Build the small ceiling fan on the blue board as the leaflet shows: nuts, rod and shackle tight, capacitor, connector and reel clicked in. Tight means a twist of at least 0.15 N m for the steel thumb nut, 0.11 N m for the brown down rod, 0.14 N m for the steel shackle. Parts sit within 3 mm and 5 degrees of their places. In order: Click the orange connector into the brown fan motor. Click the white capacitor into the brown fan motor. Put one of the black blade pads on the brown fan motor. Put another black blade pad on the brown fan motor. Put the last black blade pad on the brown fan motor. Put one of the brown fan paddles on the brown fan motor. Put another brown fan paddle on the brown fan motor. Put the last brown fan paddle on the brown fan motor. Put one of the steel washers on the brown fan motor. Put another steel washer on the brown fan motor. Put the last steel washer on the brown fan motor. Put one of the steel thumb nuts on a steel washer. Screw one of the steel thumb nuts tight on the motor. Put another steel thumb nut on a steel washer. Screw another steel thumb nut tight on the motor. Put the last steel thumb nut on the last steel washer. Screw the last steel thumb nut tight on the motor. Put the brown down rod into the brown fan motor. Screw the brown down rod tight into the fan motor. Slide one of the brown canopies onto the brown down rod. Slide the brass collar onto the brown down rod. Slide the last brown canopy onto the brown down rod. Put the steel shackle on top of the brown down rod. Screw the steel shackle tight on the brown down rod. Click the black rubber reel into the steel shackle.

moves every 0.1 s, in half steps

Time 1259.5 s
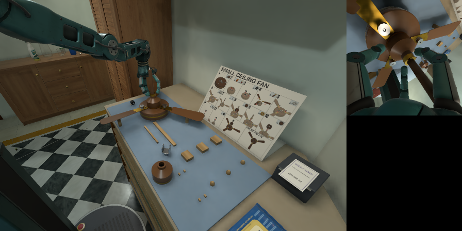C536 R469608456526585454542447427067t500444653i531518654m470517654e438536409

Rm499500499
Ri500500499
hold
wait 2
R498494502
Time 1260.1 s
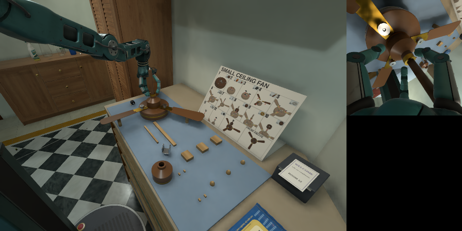C536 R469608455526585454542447427067t500444653i530518653m470517653e438536409

R497486507
R493474511
R492462515
R491448520
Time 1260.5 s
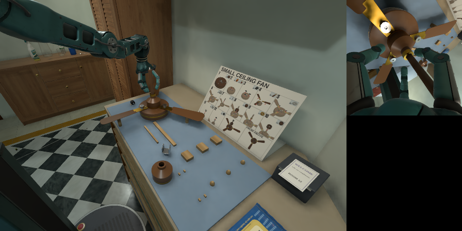C536 R468602458526585454542447426067t500444653i530518653m470517653e437535410

R489442520
R490452514
R493466511
R497484505
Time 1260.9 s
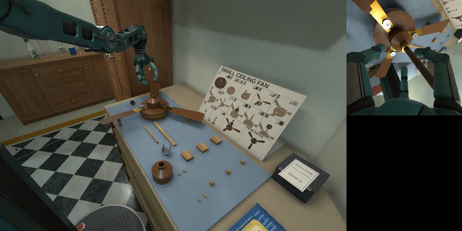C536 R466593461526585454542447426067t500444653i530518653m470517653e436531413

hold
hold
Rt500488500i492495500m508495500
Rt500492501i494496502m507496502
R500498500t500489500i493496502m507496502
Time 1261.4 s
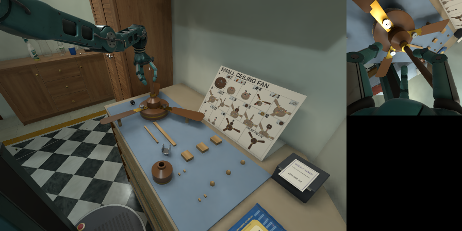C536 R466593461526585454542447427065t500436653i526515653m475515654e436530413

Rt500491500i492495500m509495500
Rt500491499i490494498m510494498
Rt500492499i491495498
Rt500492500
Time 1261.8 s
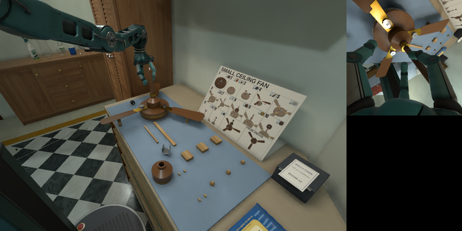C536 R466593461526585454542447427058t500427653i517510653m483510653e436530413

Rt500494499
Rt500493499
Rt500493498
Rt500494499
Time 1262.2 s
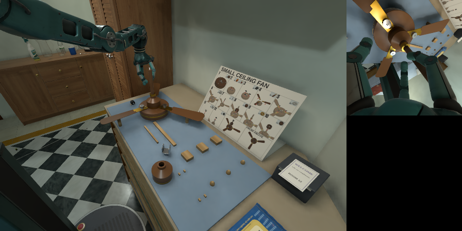C536 R466593461526585454542447427060t500418652i514508652m486508653e436530413

Rt500494499
R500498500t500494499
R500488500t500493498
R500472502t500492497
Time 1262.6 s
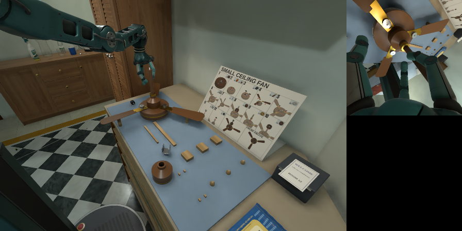C536 R466592461526585454542447427066t500408650i513508652m486508653e436530413

R500446502t500492496
R500424502
R500416500
R500418498
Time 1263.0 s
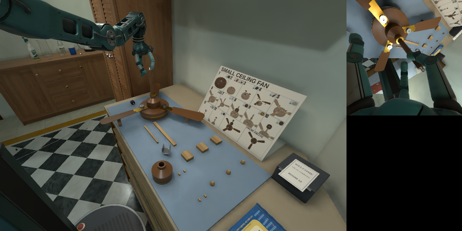C536 R466577462526585454542447426071t500400646i513508652m486508653e436528414

R499436496
R499458496
R500482498
hold
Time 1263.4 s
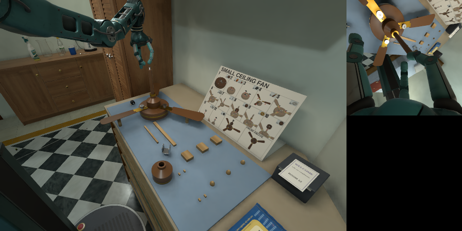C536 R466568461526585454542447426071t500400646i513508652m486508653e437526414

hold
B499500500
B490500500
B475500500
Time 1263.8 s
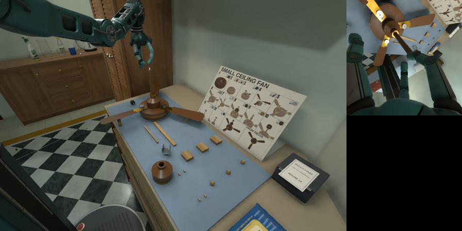C536 R465568461526585454542447427071t500400646i513508652m486508653e435525414

B462500500
B458500500
R489492492 B463500500
B477500500
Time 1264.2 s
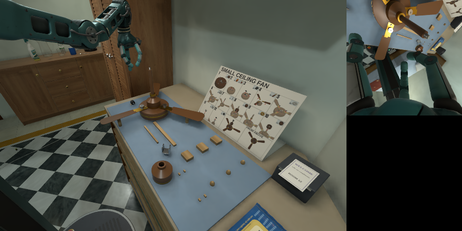C536 R450567451526585454542447426071t500400646i513508652m486508653e422525405

hold
hold
hold
hold
